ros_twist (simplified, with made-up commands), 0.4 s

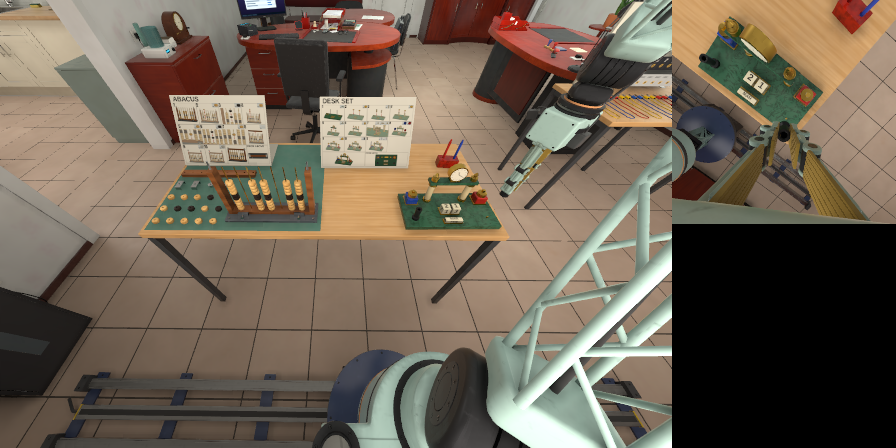R 615 -361 951, 0 2 -100, 51 -86 -2, 20. Base. Camera 55 210 1447, 62 1 -79, 1 -100 0

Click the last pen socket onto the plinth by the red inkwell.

twist: {linear: {x: -0.001, y: -0.008, z: -0.194}, angular: {x: 0.00, y: 0.00, z: 0.00}}
gripper: {position: 0.011}
cmd_vel: {linear: {x: 0.000, y: 0.000}, angular: {z: 0.000}}
